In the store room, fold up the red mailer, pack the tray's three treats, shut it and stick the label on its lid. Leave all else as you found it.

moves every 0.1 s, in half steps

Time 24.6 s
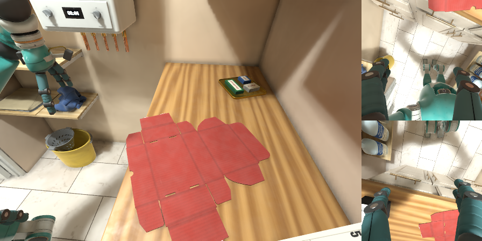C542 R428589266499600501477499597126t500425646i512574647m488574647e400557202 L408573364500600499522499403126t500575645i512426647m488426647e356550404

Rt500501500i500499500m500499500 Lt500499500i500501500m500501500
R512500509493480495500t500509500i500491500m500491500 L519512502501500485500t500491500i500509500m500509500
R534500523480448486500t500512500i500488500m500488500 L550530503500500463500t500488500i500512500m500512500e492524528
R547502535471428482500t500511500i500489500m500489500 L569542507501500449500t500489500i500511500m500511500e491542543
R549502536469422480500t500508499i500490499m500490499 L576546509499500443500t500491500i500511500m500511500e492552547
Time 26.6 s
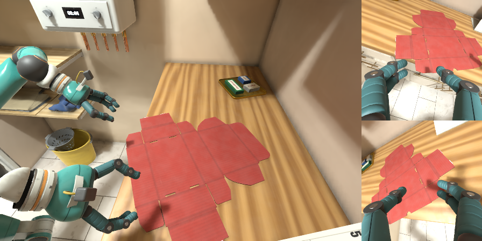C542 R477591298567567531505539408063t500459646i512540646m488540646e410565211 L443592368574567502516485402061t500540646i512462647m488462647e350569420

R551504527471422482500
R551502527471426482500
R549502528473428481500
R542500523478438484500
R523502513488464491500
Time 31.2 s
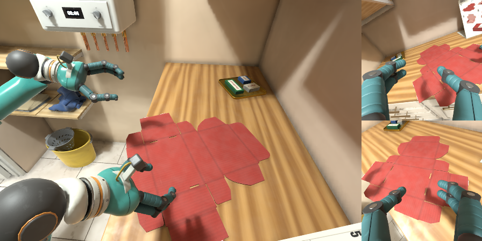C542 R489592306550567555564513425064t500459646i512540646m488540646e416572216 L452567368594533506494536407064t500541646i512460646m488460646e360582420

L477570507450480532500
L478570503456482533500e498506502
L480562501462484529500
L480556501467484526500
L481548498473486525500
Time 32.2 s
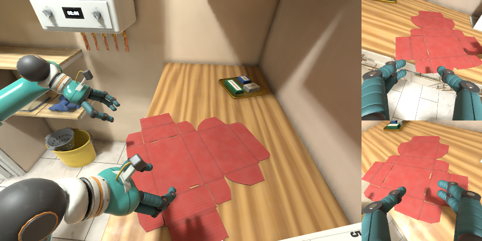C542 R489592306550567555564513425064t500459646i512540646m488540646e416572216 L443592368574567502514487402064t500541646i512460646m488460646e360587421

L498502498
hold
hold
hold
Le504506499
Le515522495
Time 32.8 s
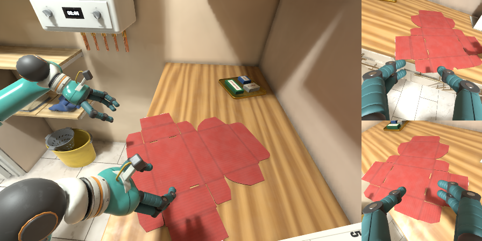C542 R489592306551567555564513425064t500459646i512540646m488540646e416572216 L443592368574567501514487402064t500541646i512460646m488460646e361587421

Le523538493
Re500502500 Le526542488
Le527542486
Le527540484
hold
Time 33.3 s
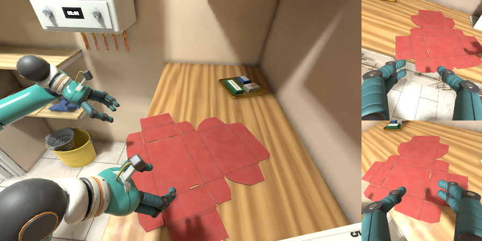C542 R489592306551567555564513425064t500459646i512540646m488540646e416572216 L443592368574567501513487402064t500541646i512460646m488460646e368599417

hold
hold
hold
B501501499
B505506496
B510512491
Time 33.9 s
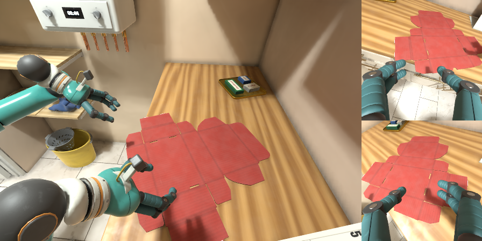C542 R490592305551567554564513424064t500459646i512540646m488540646e416572217 L444591368574567501513487402064t500541646i512460646m488460646e369598418

B516518485
B521523481
B524528478
B527531475
B530533473
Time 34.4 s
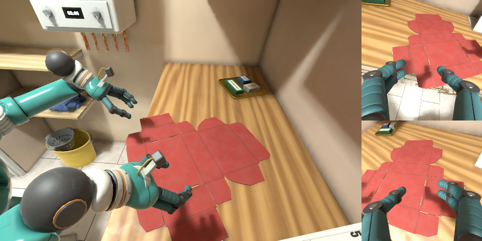C542 R499592307555567550558513419064t500459646i512540646m488540646e418572224 L459592373574567495505487401064t500541646i512460646m488460646e387598428

B531535472
B531535472
B530534473
B528531475
B525528477
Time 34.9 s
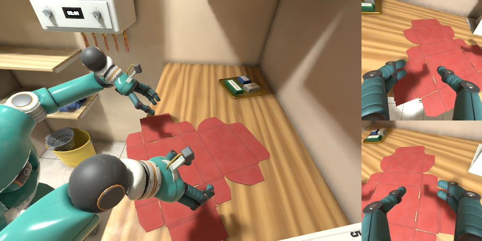C542 R512592309560567544549513414064t500459646i512540646m488540646e423572234 L479592379573567488495487401064t500541646i512460646m488460646e412598440

B521524480
B516519484
B511513489
B506507495
hold
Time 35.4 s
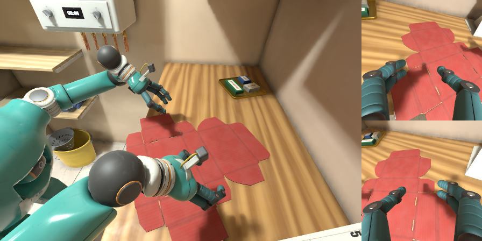C542 R518592309562567542546513412064t500459646i512540646m488540646e426572238 L487592380573567484491487401064t500541646i512460646m488460646e426598445

hold
hold
hold
hold
hold
hold
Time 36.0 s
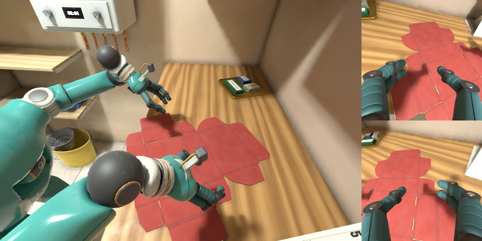C542 R518592309562567542546513412064t500459646i512540646m488540646e426572238 L487592380573567484491487401064t500541646i512460646m488460646e425598445

R531518509492500510500 L531520509503500512500
R562538519486500522500 L562540519506500525500
R565568524485500524500 L566568522506500527500
R547588518486500520500 L549588516505500523500
R525568511491500512500 L527570508503500514500
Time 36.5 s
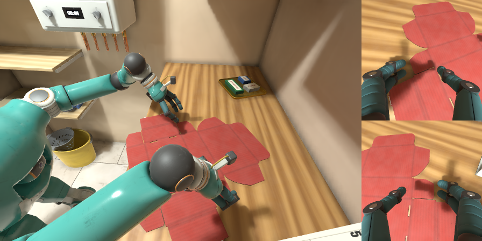C542 R530608313549580534544511411064t500459646i512540646m488540646e436576257 L499608384558581487493489401064t500541646i512460646m488460646e429602441

R509528504 L509528502
R502504500 L500504500
L498500498502500500500
L500500500
hold
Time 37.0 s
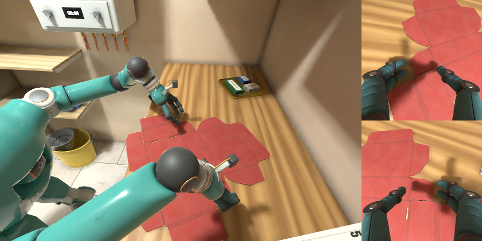C542 R530609313549581533544510411064t500459646i512540646m488540646e437578260 L499609384558581488493490401064t500541646i512460646m488460646e429604441

R499518496 L503516493
R500542492 L505536487
R500550492 L505544485
R497538497 L502534489
R496520501 L497520497
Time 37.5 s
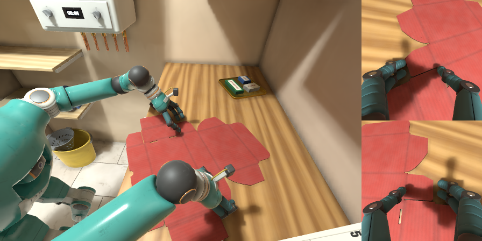C542 R530617312550580533544510411064t500459646i512540646m488540646e437581256 L500616382559580488493491401064t500541646i512460646m488460646e429607441

R496516501
hold
R500516500501502504500m500499501 L500516500497500505500m500500501
Rm500499501 Le497500505
hold
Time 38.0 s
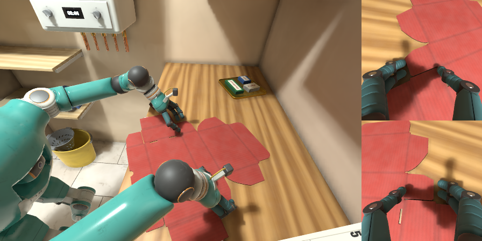C542 R530617312550580533544509411065t500459646i512540646m488541646e437581255 L500616382559580488492491401064t500541646i512460646m488460646e429607441

Lm500500502
hold
R496512499m500498502 L497512497
R490508500 L494508493
R474508502503506503500 L487508499497504503500
R454508504503512503500 L484508510498510502500
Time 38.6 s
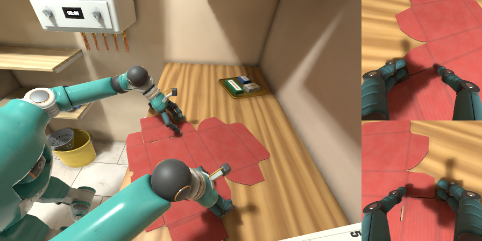C542 R527617312551580532543509410065t500459646i512540646m488541647e436581253 L499615381558580487491491401064t500541646i512460646m488459647e428607442

R442510507501516504500m500498500 L482508519498514502500
R439510510501518504500e476474466 L480508521498516502500
R439510510503518503500 L481508523498516502500
R439510510503518503500 L481508523498516502500
R439510512500518502500 L482508520498516502500m500495500
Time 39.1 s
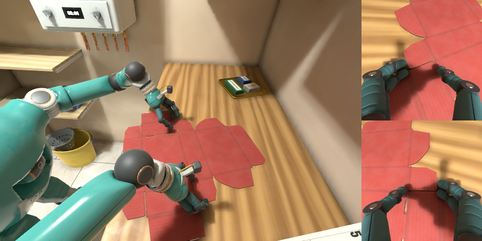C542 R512617314555580525529510405064t500459646i512540646m488539647e430574244 L493616385556580479477491403062t500541646i512460646m488464647e422608449

R440510514500516502500m500499500 L482508520498516502500m500494500
R441508513503516503500 L484508520499516504500
R443508513503518503500m500499500 L486508520499516504500m500493500
R443510513502518502500 L488508519500516502500
R442508515500518502500 L488508519500516502500m500493500
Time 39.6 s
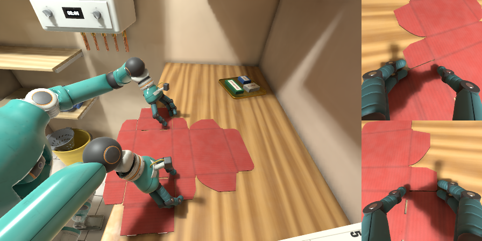C542 R496617316558580516515510402064t500459646i512540646m488539647e427570241 L489616390552581471462491408063t500541646i512460646m488462646e417608454

R442508515501518504500m500501500e493478506 L486506518498516502500m500493501
R444508515503516503500m500501500 L486506518498516502500m500493501
R459498511502512502500 L491498512
R482486504 L498484509500504502500
R500472500 L503472503
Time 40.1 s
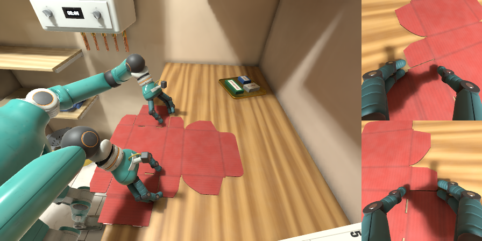C542 R485615319558581510503510401064t500459646i512540646m488540646e425565243 L486613393547581465453490412066t500541646i512460646m488455647e414607457

R503466497 L503466503m500502500
R502476498 L502476502m500505499
R500490500
R500498500
L500500500m500501500
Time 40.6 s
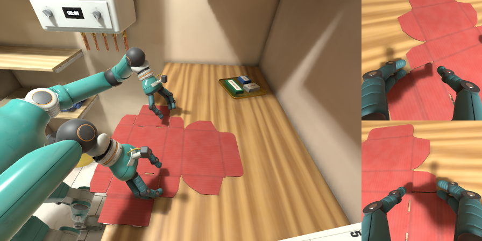C542 R485611318558581510503510401064t500459646i512540646m488540646e424564242 L487610393547581465453490413064t500541646i512460646m488459646e415606456

R498500500 L500498500498500500500
R483500522497492497500 L516490515482498510500
R459498554494482493500 L537478537458494524500
R443498576493474489500 L551472546442492532500
R438498580493470487500e505480532 L556472541438490533500
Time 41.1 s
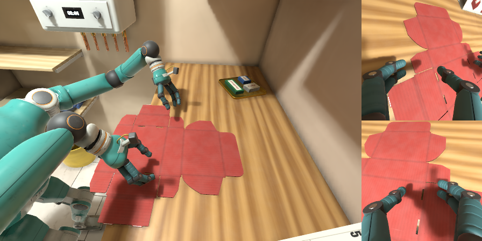C542 R476610330561578516518506402064t500459646i512540646m488540646e426563246 L494605400536573441461455420064t500541646i512460646m488460646e417607455

R440502577492464483500e505482532 L556476528438490533500
R439506575490458482500e507488531 L555482518438492535500
R446516568487450480500e509500521 L557488508440492534500
R456524557487444478500e510512506 L557490499440490532500
R471522535490456484500e505512497 L555494490440490532500
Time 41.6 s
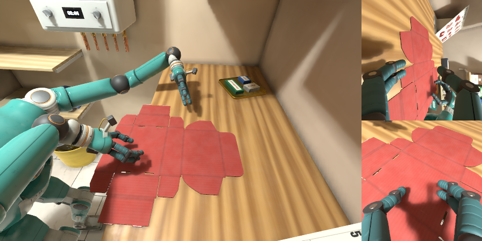C542 R461614348564568536557490418064t500459646i512540646m488540646e427561253 L509599402524538411487410459064t500541646i512460646m488460646e427609443

R487510515496480493500 L555500481440490534500
R498516502500496498500 L541500482458492524500
R502534500 L519502492482496510500
R498534500498500490500
R496516501497500478500
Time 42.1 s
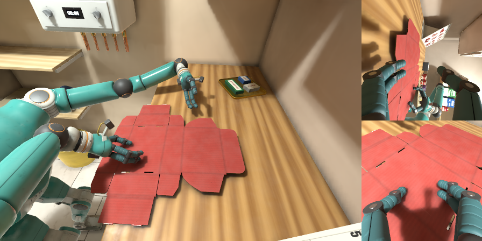C542 R460618349567563539560485421063t500460645i512540646m488540646e429564253 L515598399524517404501402483064t500541646i512460646m488460646e432609435

R496514499493502471500
R496514499491502469500 L502502502
R496514499491504469500
R498516498491504469500e515504546
R500514498493504479500 L501502479
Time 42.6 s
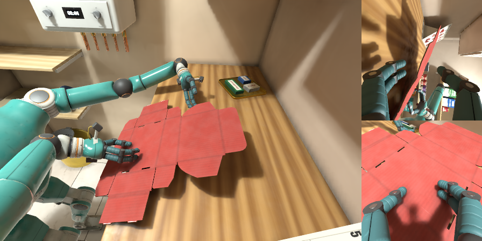C542 R458618349583543536552466421063t500460645i512540646m488541646e432565261 L515598399524518405501402482064t500541646i512460646m488460646e432609435

L501502451500502500500
R505512497496502499500t500497500 L501504430
Rm500498500 L502504426500502500500
Rt500497501 L500506428498504500500
Rt500497501m500498501 L500504428
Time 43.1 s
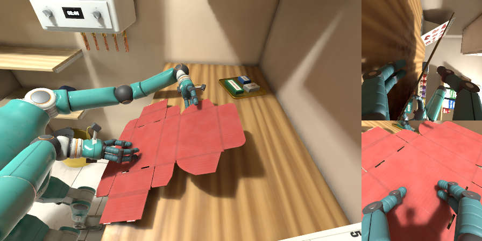C542 R458618349584542535551465421063t500460645i512540646m488540646e432565263 L515599381522517404500402483064t500541646i512460646m488460646e433616432

R507510496502498508500 L501504449500502500500
R509506496508496517500t500496501
R515496503516508509500
R522484516524526490500m500499500
R527478527527542482500m500501499 L500500502
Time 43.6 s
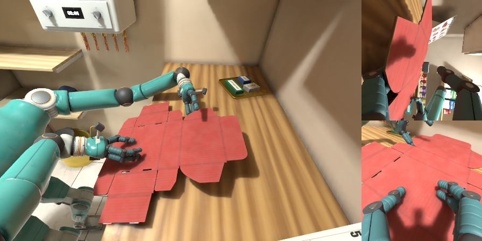C542 R462616351587538532542478412066t500456646i512540646m488539647e434567263 L516600376521518404500402482064t500541646i512460646m488459646e434618430

R527480529524550488500t500501499e520510608 Lm500501500
R521496520517538494500t500502499e512510581
R510514508508518498500
R502528500
R500528498t500501500
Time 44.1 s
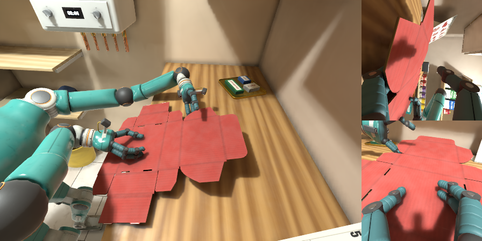C542 R466617354593532516521486403065t500458645i512540646m488540646e437571280 L516600376521517404500402482065t500541646i512460646m488458646e434618430

R498530500 Lm500502500
R500534500
R500534498 Lm500505500
R499530496497500505500 Lm500507500
R499528496m500497500 Lm500508500
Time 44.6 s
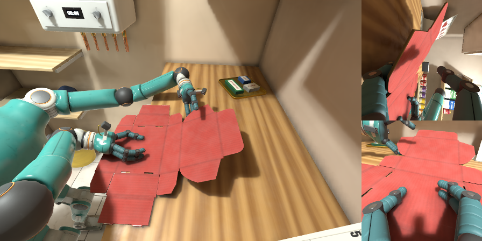C542 R466619354594530516521488403064t500460645i512540646m488542646e438573281 L515600376521517404500402482066t500541646i512460646m488456647e434618430

Rt500498501m500496501 Lm500509500
Lm500509500
Rm500495501 Lm500510500
hold
Rm500495500 Lm500510499
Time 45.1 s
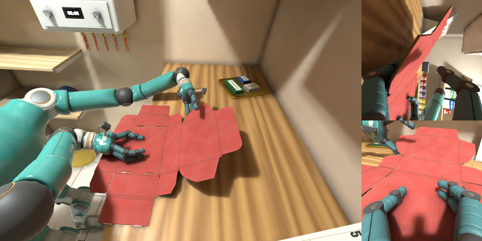C542 R465619354594530516520489403064t500459646i512540646m488541647e438573281 L515600376521517404500402482064t500541646i512460646m488459647e434618430

Rt500498500
hold
Rm500495499
Rm500494499
L492498500502500489500e490508519
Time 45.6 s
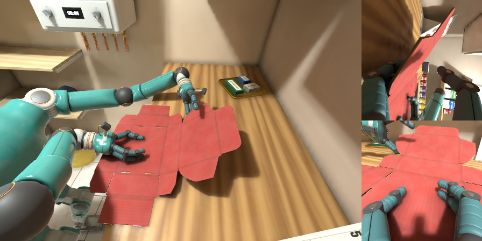C542 R465619354594530516520489403064t500459645i512540646m488541647e438573281 L515599376521517404499402482064t500541646i512460646m488460646e434618430

L467492497509498465500m500507500e471534544
L444486496513496448500e456552557
L431476495516500437500e455544553
Rm500494499 L429472496519506432500m500504500
L429474496521514432500m500503499
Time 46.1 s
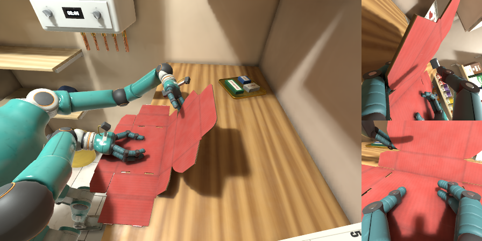C542 R465619354594530516520489403064t500459645i512540646m488540646e438573281 L498593375530518406444423468062t500541646i512460646m488463647e423628443

L430480497524520433500m500502499
L430488499524524435500m500501500
L429498502526526435500
Rt500498501 L429508502526528435500m500500501
L429514502526526435500i500502501m500501500
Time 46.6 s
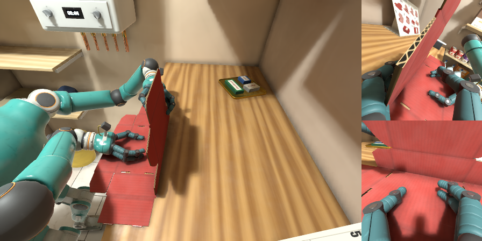C542 R465619354594530516520489403064t500459645i512540646m488540646e438573281 L480593375522524406408472471064t500541646i512459646m488461647e418631447

Rt500497501 L431526503526524435500m500501500
L435534504524522435500m500501499
Rm500495500 L448538506520520442500i500502500
Rt500497500 L459540507517518447500
L465542508516518451500i500500499
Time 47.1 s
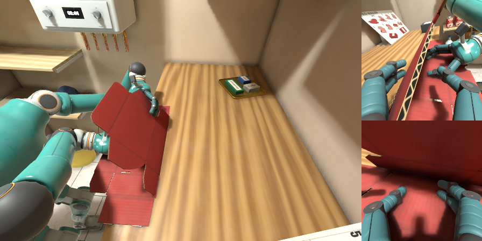C542 R465619354594530516521489403064t500459646i512540646m488539646e438573280 L465602376521531407405530488064t500541646i512461647m488459647e410640451

L469542507515516456500
L480528504510510473500i500499500
L495510503504504491500m500504500
hold
L502502502m500506500
Rm500496500 Lm500507500
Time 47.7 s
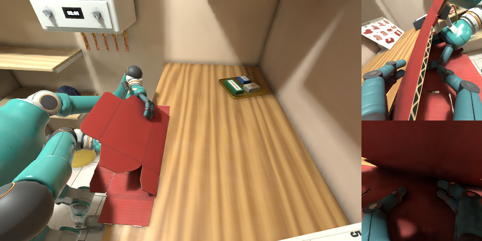C542 R465619354594530516520489403064t500459646i512540646m488539646e438573281 L462606377521532408411546496065t500541646i512460647m488457647e406644451

R502524500 L504502501 B499500500
R504524499 L506502501m500508500 B498501499
R506524499m500497500 L506502501 B497502498
R508524498 L508502500500498500500m500508499 B496502498
R512524497493496506500 L512502499 B494503498
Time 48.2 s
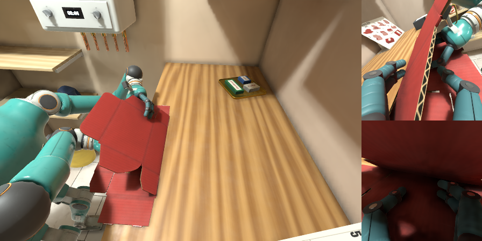C542 R465619354594530516520489403064t500459645i512540646m488539646e436573280 L462606377521533408411546496064t500541646i512460647m488459647e405644451

R514524497 L514502499m500508499 B493503497
R516524498m500497501 L514502499 B492504496
R518524498 L516502498500498502500 B491505495
R520524496491496506500 L518502500 B490505495
R522524497m500498500 L520502499500496500500 B489506495
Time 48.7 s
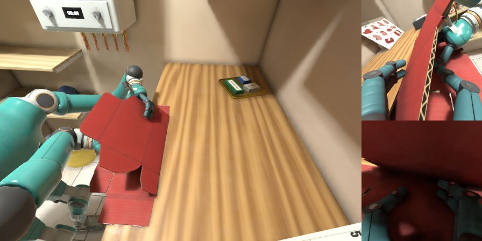C542 R465619354594530516520488403063t500459645i512540646m488539647e431574278 L462606377520533408411546497064t500541646i512460647m488460647e405643452

R523524495493496506500t500497500 L522502497 B489506494
R526524496493496506500 L522502499 B488506494
R528524496493496506500 L524502499498498502500 B487507494
R529524493493496504500 L524502499498496502500 B486507493
R530524495493496504500m500499499 L527502500500496500500 B486508493
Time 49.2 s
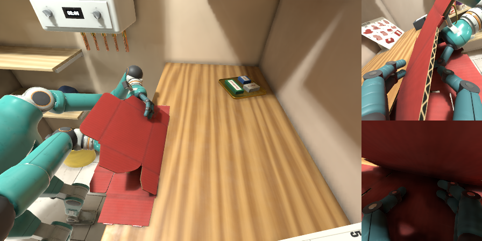C542 R466619354594530516521488403063t500459645i512540646m488539647e423575276 L462606377521532408411546496064t500541646i512460647m488460647e403642452

R532524495493496506500 L528502498500496500500 B486508493
R532524495493496506500t500497501m500501500e499502494 L528502498500496502500 B485508493
R532524495t500496501 L529504500500496502500 B485508492
R532524495493496506500 L529502500500496500500 B485508492
R534524494 L528504498500496500500 B485508493
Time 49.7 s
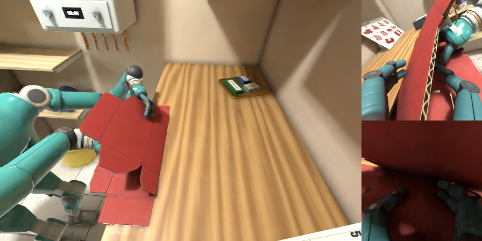C542 R466619354594531517521489403063t500459645i512540646m488539647e413575274 L462606377521533408411546497063t500541646i512460647m488461647e402640452

R534524494493496504500 L528504498 B485508493
R532524495 L529502500498496502500 B485507493
R532524495493498504500t500495501 L529502500498496502500 B486507493
R530524495493498506500 L526502498500496500500 B487507493
R530524495493496506500 L527504500500496500500 B487507493
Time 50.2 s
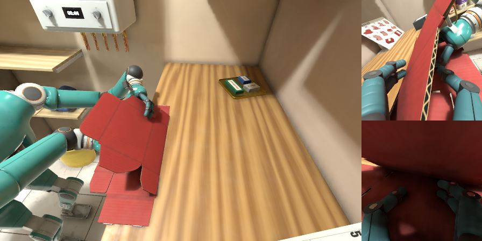C542 R466619354594531517521489403063t500459646i512540646m488539647e404576274 L462606377521532408411546497063t500541646i512460647m488461646e400638452

R530524495m500501500 L527504500500496502500 B487507494
R527524494493498504500 L524504499500496502500m500505500 B488506494
R526524496493498504500t500495500 L522504499 B489506495
R524524497 L520504499500496500500 B490505495
R522524497493498504500 L518504500 B491505496
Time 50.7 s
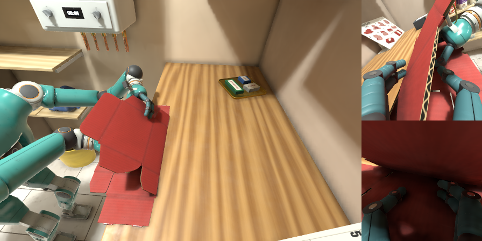C542 R466619354594531517521489403064t500459645i512540646m488540647e396577275 L462606377521533408412546496063t500541646i512460647m488461647e398637452

R520524498 L516504500 B493504496
R516524496m500501500e502498508 L515504501m500504500 B494503497
R516524496 L512504499500498502500m500504499 B494503497
R514524497 L510504500 B495503498
L508504500
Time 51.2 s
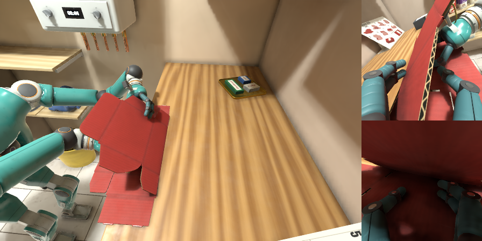C542 R466619354594531516521488403064t500459645i512540646m488540647e392577276 L462606378521533408411546496064t500541646i512460647m488460647e397636452

R506524501 Lm500504499 B499501499
R506524499
R506524499493500504500
Lm500503500
Rt500495501
L504502501
hold
